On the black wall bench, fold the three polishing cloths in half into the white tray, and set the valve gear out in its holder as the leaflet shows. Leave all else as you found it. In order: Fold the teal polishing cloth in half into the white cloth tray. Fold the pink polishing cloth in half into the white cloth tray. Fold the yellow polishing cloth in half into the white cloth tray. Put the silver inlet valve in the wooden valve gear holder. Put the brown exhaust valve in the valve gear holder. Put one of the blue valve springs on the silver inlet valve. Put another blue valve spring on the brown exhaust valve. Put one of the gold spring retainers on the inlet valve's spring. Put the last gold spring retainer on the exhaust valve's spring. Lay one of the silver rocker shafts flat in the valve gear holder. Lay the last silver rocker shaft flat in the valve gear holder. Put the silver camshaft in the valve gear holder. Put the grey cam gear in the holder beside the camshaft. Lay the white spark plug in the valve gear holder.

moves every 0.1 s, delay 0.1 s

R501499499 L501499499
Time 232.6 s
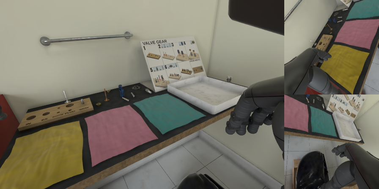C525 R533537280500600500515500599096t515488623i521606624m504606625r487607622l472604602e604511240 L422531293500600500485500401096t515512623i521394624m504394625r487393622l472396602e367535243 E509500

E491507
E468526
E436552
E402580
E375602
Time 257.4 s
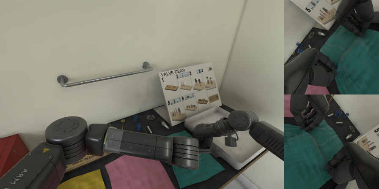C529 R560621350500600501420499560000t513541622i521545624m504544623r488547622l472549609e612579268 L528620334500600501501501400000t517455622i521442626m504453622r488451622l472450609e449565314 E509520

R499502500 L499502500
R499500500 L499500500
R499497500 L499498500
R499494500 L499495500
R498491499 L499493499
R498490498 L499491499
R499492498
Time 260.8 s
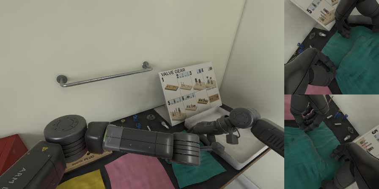C529 R559618349500600500420499560064t515507624i521586625m504586625r487586622l473589609e612578267 L527618333500600500501500400000t517455622i521442626m504454622r488451622l472450609e448564313 E509520

R499503497
R499503498
R499501498
hold
hold
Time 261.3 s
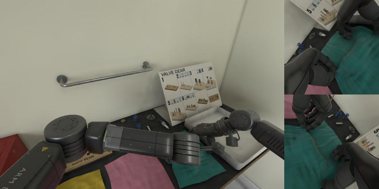C529 R559620349500600500420499560064t515507624i521586625m504586625r487586622l473589609e612579266 L527618333500600500501500400000t517455622i521442626m504454622r488451622l472450609e448564313 E509520

R499499499
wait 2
R499500499
R499502499
R499504499
R499504499
R500505499
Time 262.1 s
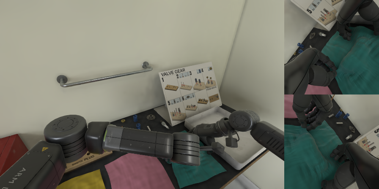C529 R559620349500600501420499560065t515507624i521586625m504586625r487586622l473589609e612579266 L527618333500600500501500400000t517455622i521442626m504454622r488451622l472450609e449564314 E509520

hold
R500505499
Rt501501501m501501501
hold
hold
Rt500501500
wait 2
R499505499499499499500m499501500
R499504499498499498500
hold
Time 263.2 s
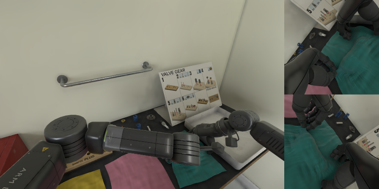C529 R560620349500600500420500560064t516507624i521586625m504586625r487586622l473589609e612579267 L528618333500600500501500400000t517455622i521442626m504454622r488451622l472450609e449564314 E509520

R499504498498500499500m500502501
hold
Rt499501500
Rt499505500i500494501m500496501r500495500l500494500
hold
Rm500495501r500495500l500495500
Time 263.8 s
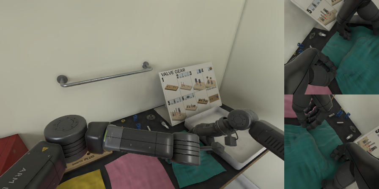C529 R559620349501600500420501560061t515509625i521586625m504585625r487584622l473585609e612579267 L528618333500600500501500400000t517455622i521442626m504454622r488451622l472450609e449564314 E509520

Rt500504500m500495500r500495500l500495500
Rt500504500m500495500r500495500l500495500
Ri501501500r500495500l500495500
Rt500504500m500499500r500495500l500495500
Rt500504500r500495500l500495500
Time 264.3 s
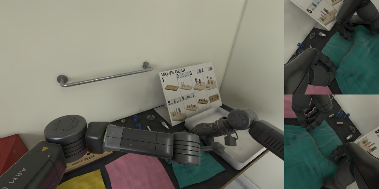C529 R559620349501600500420501560056t515513625i521584626m504584625r488576622l473577609e612579267 L528618333500600500501500400000t517455622i521442626m504454622r488451622l472450609e449564314 E509520

Rt500504500m500499500r500495500l500495500
R500505498t500505500i500501500m500499500r500495500l500495500
Rm500500501r500495500l500495500
Rt500505500i500501500r500495500l500495500
R500504498t500506500r500495500l500495500
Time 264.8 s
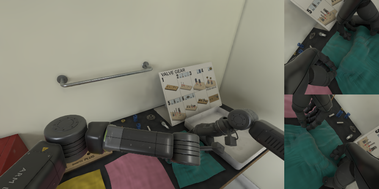C529 R559620349501600499420501560055t515516625i521586626m504586625r488568622l473569609e612579268 L528618333500600500501500400000t517455622i521442626m504454622r488451622l472450609e449564314 E509520

Rr500495500l500495500
Rt500506500i500501500r500495500l500495500
Rt500507499r500495500l500495500
Rt500507499r500495500l500495500
R499504499t500507499i500501500r500495500l500495500
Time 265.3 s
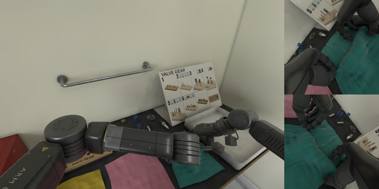C529 R560620349501600499420501560051t515521625i521587626m504586625r488560622l472561609e612579267 L528618333500600500501500400000t517455622i521442626m504454622r488451622l472450609e449564314 E509520

Rt500505500r500495500l500495500
Rt500504500r500495500l500495500
Rt500504500r500494500l500495500
Rt500505500r500494500l500495500
Rt500505500i500501500r500494500l500495500
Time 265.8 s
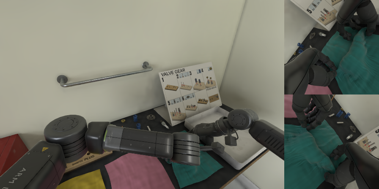C529 R559620349501600499420501560045t515526625i521587626m504586625r487552622l472553609e612579268 L528618333500600500501500400000t517455622i521442626m504454622r488451622l472450609e449564314 E509520

Rt500506500
Rt500507500i500501500
Rt500503499i500501500r500502500l500501500
Rt502521493i500491500m500494499r500530500l498523502
Rt504537483i500481498m500488498r500533500l500534500
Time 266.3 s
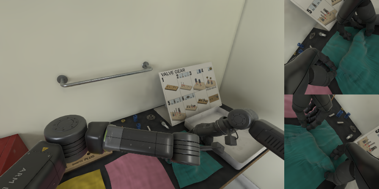C529 R560620349501600499420502560044t515529625i521588626m504586626r487549622l472551610e612579268 L528618333500600500501500400000t517455622i521442626m504454622r488451622l472450609e449564314 E509520

Rt506543475i500474496m500485497
Rt504527483i500476496m500488498r500509499l503512498
Rt501511495i500481496m500491498r500498499l501499499
R501503497t500506499i499482496m500493499r500495500l500495500
R501504497t500507499m500493499r500495500l500495500
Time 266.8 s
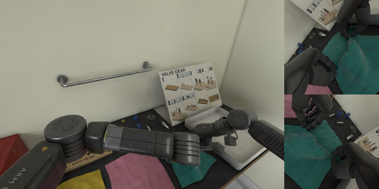C529 R559620349501600499420501560000t519568608i521575624m504571623r487578621l473580609e611579267 L528618333500600500501500400000t517455622i521442626m504454621r488451622l472450609e449564314 E509520

Rt501507498i500480496
R500505498i500479495m500493498r500498500
Rt501507497m500492498l500499500
Rr500499500l500499500
hold
Rr500499500l500499500
Ri499477494
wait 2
R500502498 L499496500
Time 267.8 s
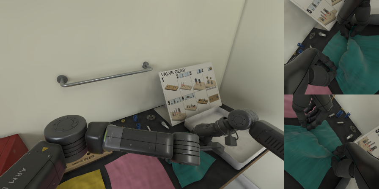C529 R559620349501600499420501560000t519569609i521577625m504571624r487572622l472575609e612579267 L528618333500600500501500400000t517455622i521442626m504454621r488451622l472450609e449564314 E509520

R500499498 L499494500
R501495498 L499490499
R502491497 L499488499
R502486496 L498487499
R502485496 L498487499
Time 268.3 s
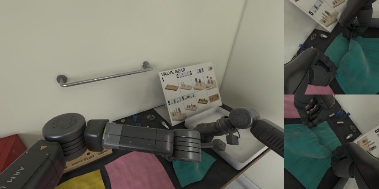C529 R560619348502600498420502560000t519570609i520577625m504570624r487572622l472575609e612578267 L527614333500600500501500400000t517455622i521442626m504454621r488451622l472450609e448563313 E509520

R502486497 L498487499
R502487498 L498487499
R502487498500501501500 L498487499
R501487497 L498488499
R501489497501500500500 L499490499
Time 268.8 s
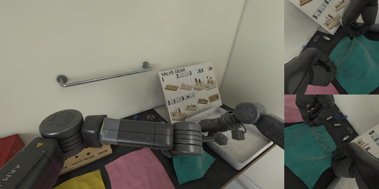C529 R562612347501600498420502560000t519570609i520577625m504570624r487572622l472575609e613576266 L527608333500600500501500400000t517455622i521442626m504454621r488451622l472450609e448560314 E509520

R500491498 L499492499
R500495499
hold
hold
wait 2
R499494499 L499494499
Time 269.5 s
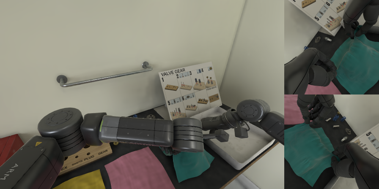C529 R562610347501600499420502560000t519570609i520577625m504570624r487572622l472575609e614575266 L527606333500600500501500400000t517455622i521442627m504454621r488451622l472450609e448558314 E509520

R499488499 L499489499
R499481499 L499482499e501488500
R500477499500500501500 L499478499500499500500
R500474499 L499475499
R500473500 L499474499
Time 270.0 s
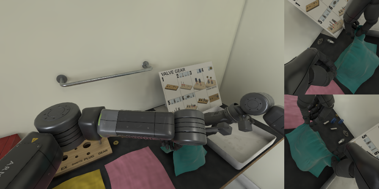C529 R562602346500600499420501560000t519570609i520577625m504570624r487572622l472575609e614572266 L527599333500600500502500400000t517455622i521442627m504454621r488451622l472450609e448554314 E509520

R499473500e499486503 L499475499
R499474499501501500500 L499475499
R500475498 L499477500500501499500
R501477497500502500500 L500478501500502499500e498482498
R502480497500504500500 L500481503500504500500e496478497
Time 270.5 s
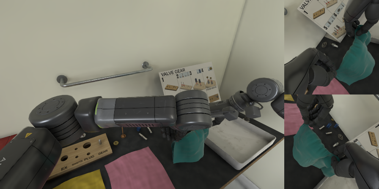C529 R563590346500600500421500561000t519570609i520577625m504570624r487572622l472575609e614566268 L527587333500600500501500400000t517455622i521442627m504454621r488451622l472450609e448549313 E509520

R503483496500507500500 L501483505500506500500e496481497
R505486495500509500500 L502485506500509500500
R506488494500510500500 L502488507500510500500
R506489494500511500500 L502490508500511500500
R506490494500511500500 L503491508500511499500
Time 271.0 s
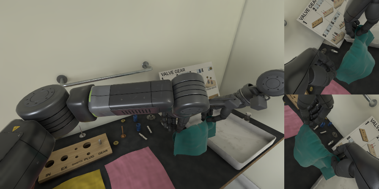C529 R565583345500600500429500571000t519570609i520577625m504570624r487572622l472575609e616563266 L528580336500600500489500401000t517455622i521442627m504454621r488451622l472450609e446541312 E509520

R506491493500512500500 L503491508501512499500
R506491493501511500500 L503491508501512499500
R506492494501511500500 L504492509501511500500
R505494494502511500500 L505494509501511500500
R505496494502512499500 L507496509503511500500
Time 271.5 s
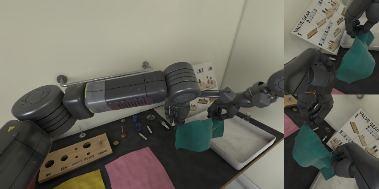C529 R569579342499600501444499583000t519570609i520577625m504570624r487572622l472575609e620561261 L531576341500600500469500405000t517455622i521442627m504454621r488451622l472450609e444542312 E509520

R505497495503511499500 L507497508503511499500
R505498495503511499500 L507498508504511499500
R505499495504511500500 L507499509504511499500
R505500495504511500500 L508499509504511499500
R505499495504511499500 L509499509504511499500
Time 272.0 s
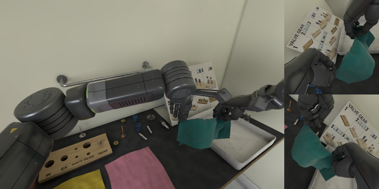C529 R572579340501600506462495592000t519569609i520577625m504570624r487572622l472575609e623561256 L535576346501600506452506413000t518455622i521441627m504454621r488451622l472450609e444543313 E509520

R505499495503511499500 L509499509504511499500
R505499495503511499500 L508499509504511499500r500501500e501501500
R505500496503511499500t501507496 L507498509504511499500e501501500
R504500495504511499500 L507498509504511499500
R505500495504511499500 L508499509503511499500
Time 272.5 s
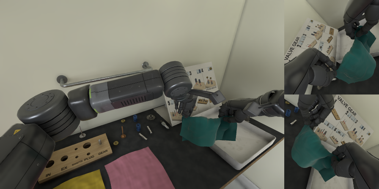C529 R575580338504599512480489597000t519569609i520577625m504570624r487572622l472575609e625561252 L540576351504599512436512424000t518455622i521441627m504454621r488452622l472450609e445545313 E509520

R505499495504510500500 L508499509503510499500
R504499497503508500500 L506499507503509499500
R502499497502506500500 L504499505503506499500
R500499498501504499500 L502499502502504500500
hold
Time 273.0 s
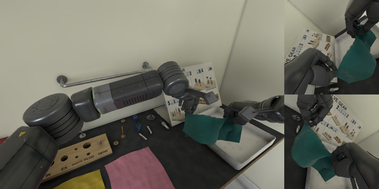C529 R577580337506599516494484599000t519569609i520577625m504570624r487572622l472575609e626562250 L543576355507599516426516435000t518455622i521441627m504454621r488452622l472450609e446547313 E509520

hold
hold
hold
hold
hold
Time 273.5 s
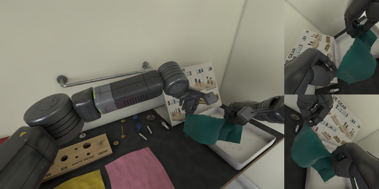C529 R577580337507598516494484599000t519569609i520577625m504570624r487572622l472575609e626562250 L544576355507598516425516435000t518455622i521441627m504454621r488452622l472450609e446548313 E509520

hold
L498498499
R498498500 L497498500 B500500499
R496498501500499500500 L496499500500499500500 B500500497
R495499501 L494499500 B500500496
R494499502500499500500 L493499500500499500500 B501501494
R493499502500499500500 L491498501500498500500 B501501493
R491499504500498500500e498497505 L490499502 B501501491
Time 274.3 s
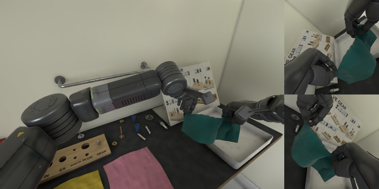C529 R576580338506599516493484599000t519569609i520577625m504570624r487572622l472575609e625562252 L542576356507598516426516434000t518455622i521441627m504454621r488452622l472450609e445548313 E509520

R490499504500498500500 L489499502500498500500 B501501490
R489498504500497500500 L488499501500498500500 B501501489
R488498505500497500500 L486498501500497500500 B501501488
R486498506501497500500 L484498502500497500500 B501501486
R485498506501497500500 L484499502500497500500 B501501485
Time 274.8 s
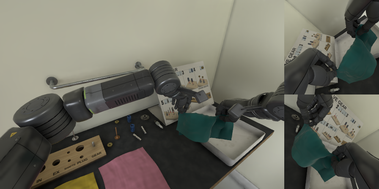C529 R571580340505599516489485598000t519569609i520577625m504570624r487572622l472575609e623561255 L536576357506599516429515431000t518455622i521441627m504454621r488452622l472450609e440548313 E509520

R484499506500497500500 L483499503500496500500 B501501484
R484499506500496500500 L482499502500496500500 B501501483
R483499507500496500500 L480499501500496500500e484498498 B501502482
R481498507500496500500 L479499501500496500500e484498498 B501502481
R479498507500496499500 L478498502500496500500e482499497 B502502480
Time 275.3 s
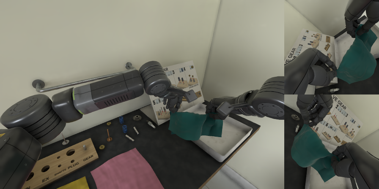C529 R563580344504599516483484597000t519569609i520577625m504570624r487572622l472575609e620561261 L528576358505599516434515427000t518455622i521441627m504454621r488452622l472450609e434548312 E509520

R479499507501495499500 L477499502500496500500e485500498 B502502479
R479499508501495500500 L477499502500495500500 B502502478
R478500507500495500500 L476499501500495500500 B502502478
R477498506500495500500 L475498500500495500500 B502502477
R477499506500495500500 L474499500500495500500 B501502477
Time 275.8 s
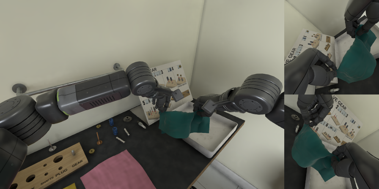C529 R553580348503598517475484596000t519569609i520577625m504570624r487572622l472575609e615561268 L517576359504598517440516422000t518455622i521441627m504454621r488452622l472450609e425548311 E509520

R476498506500495500500 L473499499500495500500 B501502476
R475499506500495500500 L474498498500495500500 B502502475
R474499506501495500500 L474498498500495500500 B502502475
R475499506501495500500 L474500499500494500500 B502502475
R475499505500494500500 L473499498500494500500e480498492 B502502475
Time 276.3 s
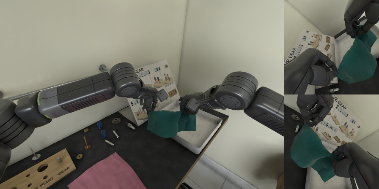C529 R542580352502598517467484593000t519569609i520577625m504570624r487572622l472575609e608561275 L504576359502598517447516417000t518455622i521441627m504454621r488452622l472450609e416548308 E509520

R474498504500494500500 L473499497500494500500 B502502474
R474499503500495500500 L473498497500495500500 B502502474
R475498503500495500500e486497511 L473499496500495500500 B502502475
R475498503500495500500e485496511 L474499496500495500500 B502502475
R475498503501494500500e485498510 L475499495500494501500 B502502475
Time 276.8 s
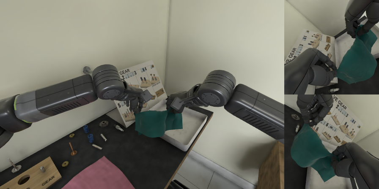C529 R529580354500599517458485589000t519569609i520577625m504570624r487572622l472575609e601561281 L491576359501598517455516412000t518455622i521441627m504454621r488452622l472450609e406549304 E509520

R475499501501495501500e485500510 L475498495500495501500 B502502476
R476500501500495501500 L475499494500495500500 B502502476
R477500501500495500500 L476499494499495500500 B502502477
R477498501500495500500 L477499494500495500500 B502502477
R477498499500495500500 L478499493500495500500 B502502478
